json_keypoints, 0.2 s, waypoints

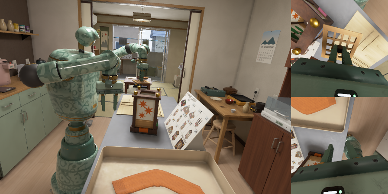R 419 -418 1120, 0 0 -100, -86 -51 0, 40. L 466 135 1156, -1 -2 -100, -54 84 -1, 15. Base. Camera 669 -1091 1405, -12 95 -30, 99 15 7
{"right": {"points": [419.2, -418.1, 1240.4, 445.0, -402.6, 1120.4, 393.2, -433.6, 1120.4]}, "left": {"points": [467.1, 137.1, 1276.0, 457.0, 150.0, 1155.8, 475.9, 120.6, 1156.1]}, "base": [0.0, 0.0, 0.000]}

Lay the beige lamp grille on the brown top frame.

{"right": {"points": [419.4, -418.4, 1240.2, 445.2, -402.8, 1120.2, 393.5, -433.7, 1120.2]}, "left": {"points": [487.5, 92.3, 1293.8, 477.0, 99.8, 1173.7, 497.9, 81.1, 1174.0]}, "base": [0.0, 0.1, 0.000]}
